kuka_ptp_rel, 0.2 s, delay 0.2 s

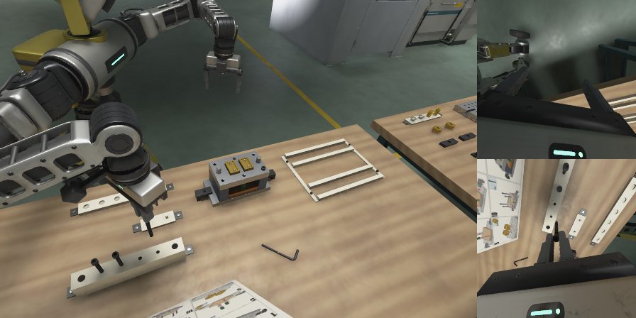R joints 106 89 -89 120 -81 105 -29, 321 -390 188, 0 0 -100, -88 48 0, 12. L joints 104 54 -96 118 100 -91 -28, 381 200 157, 0 0 -100, 100 -3 0, 106. Torso joints 408. Base. Camera 509 -646 627, -3 71 -70, 99 12 8

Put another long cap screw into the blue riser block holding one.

R: PTP_REL {A1 0.47, A2 -9.36, A3 -0.99, A4 -3.34, A5 1.56, A6 -2.33, A7 -13.57}
R: GRIP(0.4)
L: PTP_REL {A1 0.16, A2 -0.02, A3 0.10, A4 -0.01, A5 0.17, A6 -0.15, A7 0.03}
SET_torso({t1 -1.2})
